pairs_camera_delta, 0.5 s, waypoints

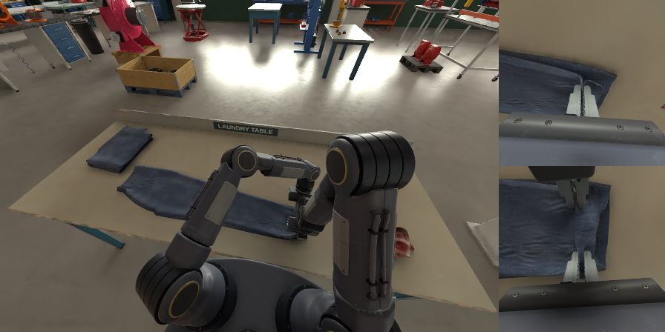R 208 278 716, 6 50 87, 98 14 -14, 8. L 225 211 777, -5 86 51, 98 14 -15, 4. Base. Head 11 49. Camera 1581, 0 -66 -75

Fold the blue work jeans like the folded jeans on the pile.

R: position x=-11 y=-29 z=-31 rotation rx=-0.3 ry=+1.7 rz=-1.5 grip=-3 | L: position x=-12 y=-30 z=-31 rotation rx=+0.0 ry=+1.3 rz=-1.2 grip=-4 | base forward=+0 left=+0 turn_left=+0.0
